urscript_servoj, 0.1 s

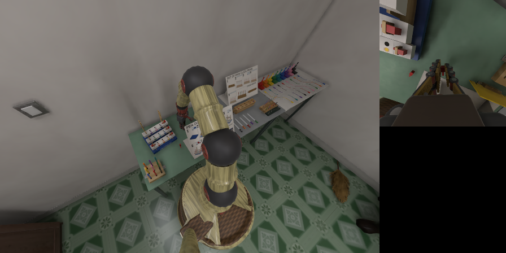R joints 17 23 39 88 1 30 -41, 565 -161 84, 1 0 -100, 40 -91 0, 11. Torso joints 249. Camera 37 147 970, 46 -33 -82, -58 -82 0
servoj([0.2954, 0.3954, 0.6728, 1.5352, 0.0105, 0.5211, -0.7199])
rq_move(234)
set_torso([0.249])

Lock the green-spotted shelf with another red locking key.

servoj([0.2283, 0.3310, 0.6708, 1.5855, 0.0121, 0.5389, -0.8024])
rq_move(255)
